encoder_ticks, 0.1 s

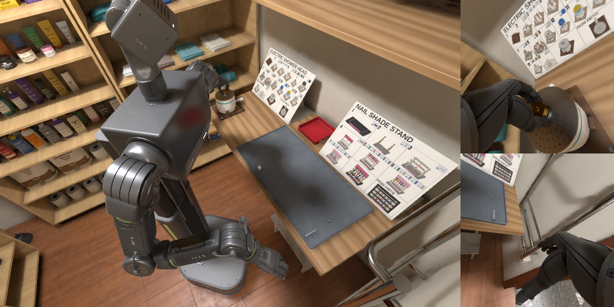R joints -17 18 -9 130 3 -75 19, 379 -199 138, 0 0 -100, 100 0 0, 81, tips 13 -10 103, 18 89 104, 3 90 105, -11 90 102, -24 88 86. L joints -50 17 81 83 64 -56 -21, -47 690 146, -1 -2 -100, -51 -86 2, 22, tips 12 -24 104, 20 -59 105, 5 -60 104, -8 -33 50, -18 -33 45. Torso joints 930. Base. Camera 399 -407 925, -26 60 -75, 96 27 -11
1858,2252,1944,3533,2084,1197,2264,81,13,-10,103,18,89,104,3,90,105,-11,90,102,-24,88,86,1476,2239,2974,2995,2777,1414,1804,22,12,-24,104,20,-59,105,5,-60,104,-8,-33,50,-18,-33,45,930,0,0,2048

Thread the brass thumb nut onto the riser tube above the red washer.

1859,2252,1944,3534,2084,1195,2264,81,13,-10,103,18,89,104,3,90,105,-11,90,102,-24,88,86,1461,2342,2998,2786,3050,1260,1276,7,14,-36,100,19,-53,104,5,-54,103,-8,-34,49,-18,-34,44,930,0,0,2048
